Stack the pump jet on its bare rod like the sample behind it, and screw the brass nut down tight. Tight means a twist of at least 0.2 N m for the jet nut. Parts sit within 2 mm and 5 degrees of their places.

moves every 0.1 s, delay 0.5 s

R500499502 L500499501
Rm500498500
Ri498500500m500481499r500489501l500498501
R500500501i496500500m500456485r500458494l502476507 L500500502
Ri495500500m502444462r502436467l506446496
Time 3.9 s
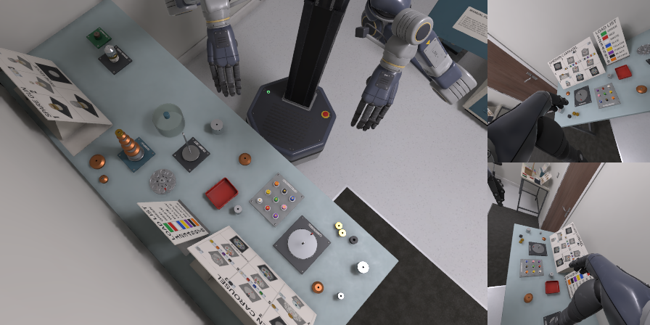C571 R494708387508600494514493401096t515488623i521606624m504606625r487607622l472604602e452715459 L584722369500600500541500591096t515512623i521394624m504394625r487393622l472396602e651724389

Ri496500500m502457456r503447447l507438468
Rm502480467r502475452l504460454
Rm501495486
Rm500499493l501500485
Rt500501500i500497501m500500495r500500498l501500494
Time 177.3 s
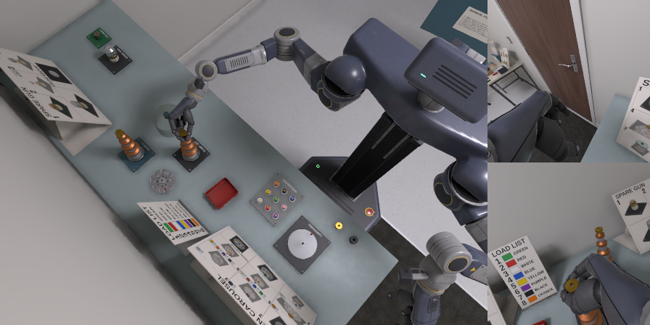C571 R451776368516554418402500481000t516536623i517553624m506548564r490543556l478542551e539758450 L596744235466594492479500598032t516486624i515421625m506457574r490460566l479461559e676727245

R501499500i499503501m500498505r500500502l501499506
R501499499500496500500m500499505r500500502
R501499499500488500500m500500504
R501500498500483500500m500500505r500500502
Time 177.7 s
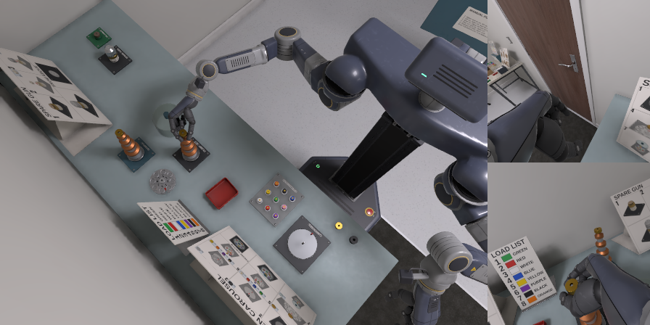C571 R451776369515554417402500482008t516531623i516560624m506546567r490541558l478540553e539758450 L596744236466594492479500598032t516486624i515421625m506457574r490460566l479461559e676727245

R502500497500481500500m500501505r500500502
R502499497500480500500r500500502
R503499497500480500500m500502505r500500502
R503499496500480501500
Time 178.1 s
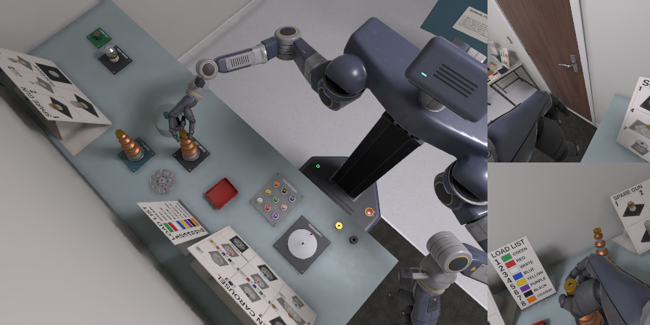C571 R451776369519554418403500478011t515529624i515566625m506543572r490540562l479539559e537759448 L596744236466594492479500598032t516486624i515421625m506457574r490460566l479461559e676727245

R504499496500480501500r500500501e469486478
R504499496500480500500m499501503e470483475
R504499496501480500500
R504499495500480500500
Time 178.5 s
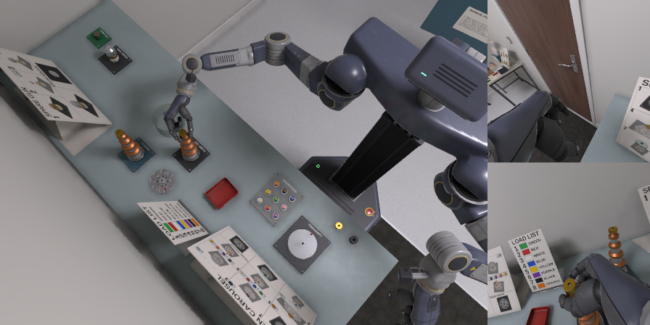C571 R452776370541554427413500451011t515529624i515566626m506543574r490540565l479539559e526757441 L596744236466594492479500598032t516486624i515421625m506457574r490460566l479461559e676727245

R504499495500479500500m500501503
R505498495500484501500m500501503
R505498495500492501500
hold
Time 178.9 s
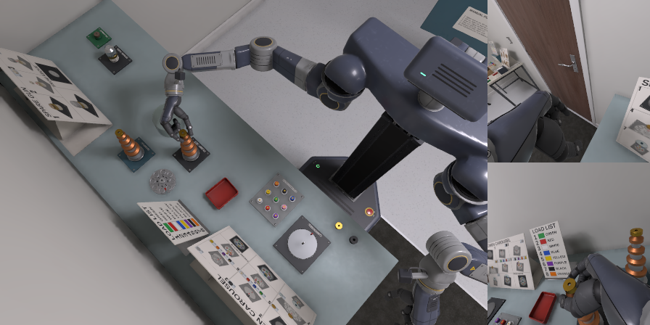C571 R452776371560554441430500428011t515529624i515565625m506543575r490540566l479539559e513750431 L596744236466594492479500598032t516486624i515421625m506457574r490460566l479461559e676727245

hold
hold
Rt500504500i500495500m500500501
Rm500499500
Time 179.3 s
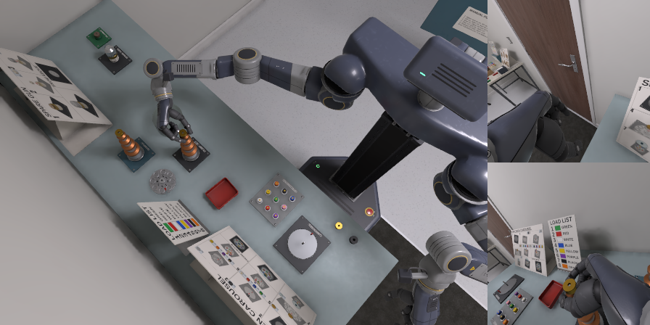C571 R452776370572554457449499414011t515529624i515565625m506543574r490540566l479539559e504745416 L595744235467594492479500598032t516486624i515421625m506457574r490460566l479461559e676727245

Ri500494500
Rt500503500i501494500
Rt500499500i501494500m500500501
R506498499i501494500
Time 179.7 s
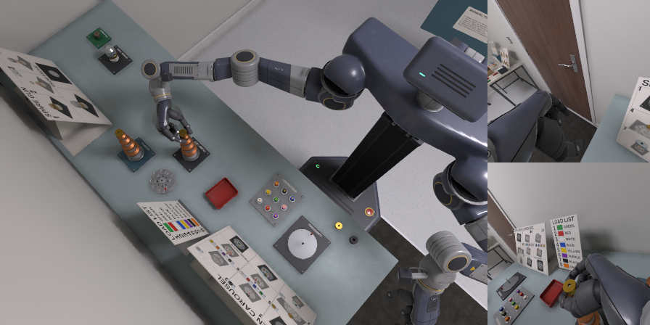C571 R452776370572554458450499414011t515529624i515565625m506544575r490540566l479539559e504745416 L596744236467594492479500598032t516486624i515421625m506457574r490460566l479461559e676727245

hold
Rt501516495i502484493m500499500r500500499l500501499
Rt503531487i506470483m500500497r500500497l500500498
Rt505541479i509461474l501500497
